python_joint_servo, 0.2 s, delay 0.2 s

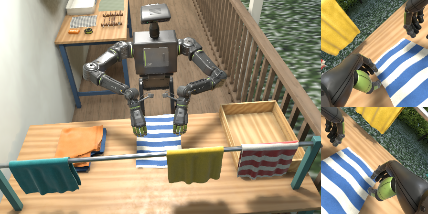R joints 97 34 -102 92 67 -54 57, 584 -100 945, -1 7 -100, 98 20 1, 24, tips 15 27 124, 21 66 125, 4 67 125, -13 67 122, -28 69 109. L joints 75 30 -70 90 54 -72 47, 584 84 941, -2 -8 -100, -98 21 0, 24, tips 15 -28 124, 21 -66 125, 4 -67 125, -13 -67 121, -28 -69 109. Torso joints 391. Base. Camera 1715 -39 2119, -75 3 -66, 6 100 -3
right.servo_j([1.690, 0.596, -1.782, 1.598, 1.175, -0.950, 1.002])
right.gripper.move(0.024)
right.move_thumb(0.015, 0.027, 0.124)
right.move_index(0.021, 0.066, 0.125)
right.move_middle(0.004, 0.067, 0.125)
right.move_ring(-0.013, 0.067, 0.122)
right.move_little(-0.028, 0.069, 0.109)
left.servo_j([1.301, 0.530, -1.229, 1.569, 0.942, -1.252, 0.816])
left.gripper.move(0.024)
left.move_thumb(0.015, -0.028, 0.124)
left.move_index(0.021, -0.066, 0.125)
left.move_middle(0.004, -0.067, 0.125)
left.move_ring(-0.013, -0.067, 0.121)
left.move_little(-0.028, -0.069, 0.109)
torso.move(0.391)
base.move(0.000, 0.000, 0.000)

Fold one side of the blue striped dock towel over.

right.servo_j([1.700, 0.610, -1.782, 1.633, 1.162, -0.961, 1.025])
right.move_thumb(0.015, 0.028, 0.125)
right.move_little(-0.028, 0.069, 0.110)
left.servo_j([1.303, 0.544, -1.227, 1.605, 0.937, -1.265, 0.835])
left.move_thumb(0.015, -0.027, 0.125)
left.move_index(0.021, -0.067, 0.126)
left.move_little(-0.027, -0.068, 0.110)
base.move(0.050, -0.008, -0.003)
